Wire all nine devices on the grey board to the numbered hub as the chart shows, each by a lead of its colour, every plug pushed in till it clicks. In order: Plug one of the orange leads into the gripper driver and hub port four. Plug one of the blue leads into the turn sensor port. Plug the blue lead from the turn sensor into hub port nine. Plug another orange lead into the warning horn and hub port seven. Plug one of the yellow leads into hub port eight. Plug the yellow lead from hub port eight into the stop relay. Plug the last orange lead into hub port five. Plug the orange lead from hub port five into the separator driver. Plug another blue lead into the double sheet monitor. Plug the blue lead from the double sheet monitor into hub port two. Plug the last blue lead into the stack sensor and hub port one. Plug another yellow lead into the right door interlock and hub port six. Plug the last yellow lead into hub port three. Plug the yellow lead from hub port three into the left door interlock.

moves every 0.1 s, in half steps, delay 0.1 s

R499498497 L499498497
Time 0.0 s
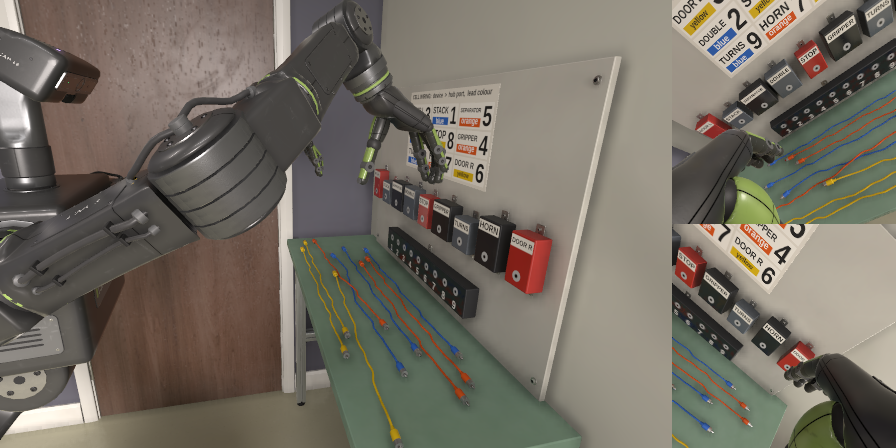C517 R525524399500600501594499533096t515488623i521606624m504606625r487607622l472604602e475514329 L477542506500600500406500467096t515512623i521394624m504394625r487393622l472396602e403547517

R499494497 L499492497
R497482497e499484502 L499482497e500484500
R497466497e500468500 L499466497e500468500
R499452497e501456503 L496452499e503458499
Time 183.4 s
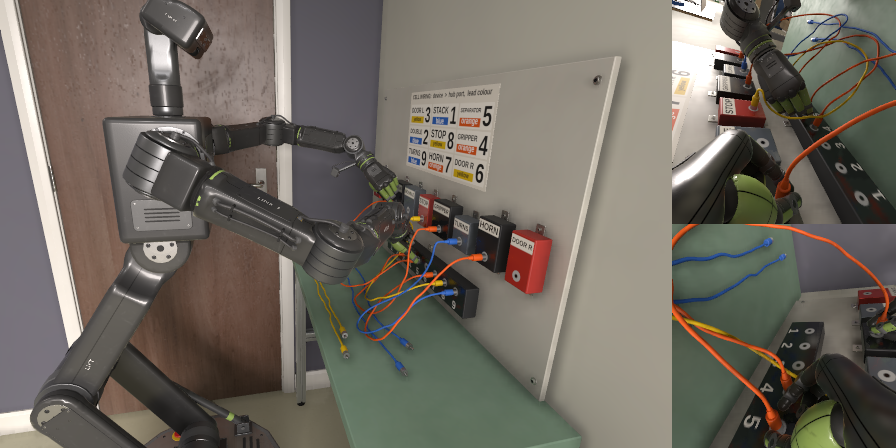C517 R557597495566574515478500597011t515528625i515565625m507543574r490540566l478539560e499558398 L547571541556582513477500597000t519460623i516445624m507455563r490457556l478458551e446517578

Lt497509501i499491501m500501505r500502503l500502504
Lt496510501m500501504r500501503
Lt496506501m500501507r500502507l500502508
Lr500500504l500501508
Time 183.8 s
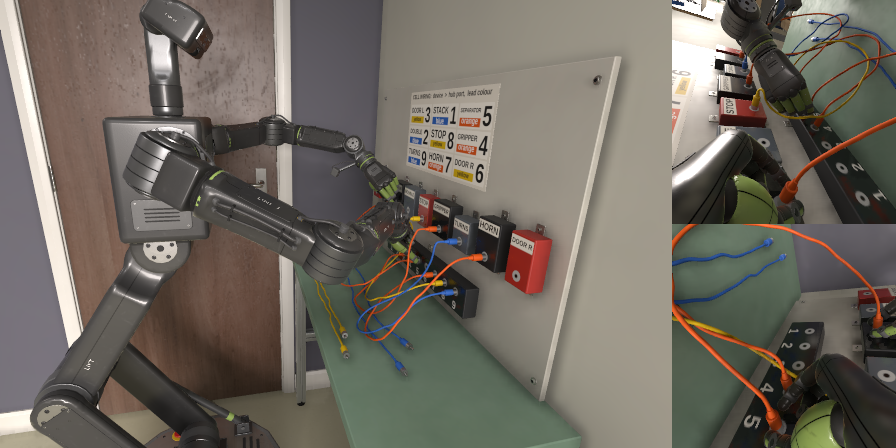C517 R557597495566574515478501597011t515528625i515565625m507543574r490540566l478539560e499558398 L547571541556582513477500597008t517469624i515436625m507456566r490458559l479460553e445517578

Lm499499504r499500504l499501507
Lm499500502r500500502l499500506
Lm500500502r500500502l499499506
Lm500500502r500501501l499499504
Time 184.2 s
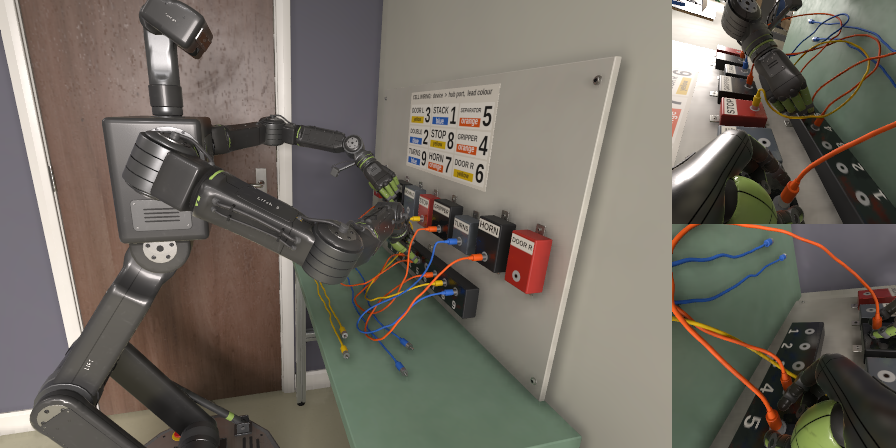C517 R557597495566574515478501597011t515528625i515565625m507543574r490540566l478539560e499558398 L547571541556582513477500597012t515472625i515435625m506456571r490459564l479462560e445517578

L502496498m500500502r500501501l499499503
L498494498m500500502
L495494495l498500502
L489492495500498502500l499500501
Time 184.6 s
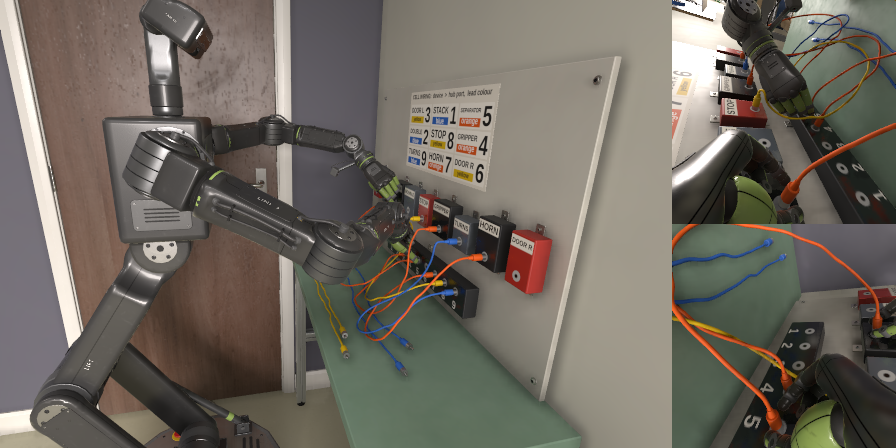C517 R557597495566574515478501597011t515528625i515565625m507543574r490540566l478539560e499558398 L546570541556582513477500597011t515472625i515435625m506456574r490460566l479461564e445517578

L487492495l499499501
Ll501499498
L495496497
hold
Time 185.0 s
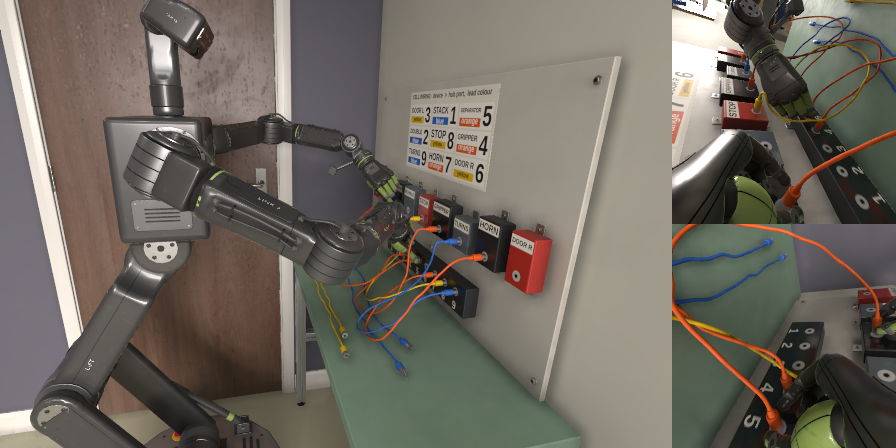C517 R557597495566574515478501597011t515528625i515565625m507543574r490540566l478539560e499558398 L545569540555582513476500597011t515472625i515435625m506456574r490460566l478460563e444516579

Lt500494500i500504500l501501497
hold
Lt500494500i500504500
Lt500495500i500504500l500500499
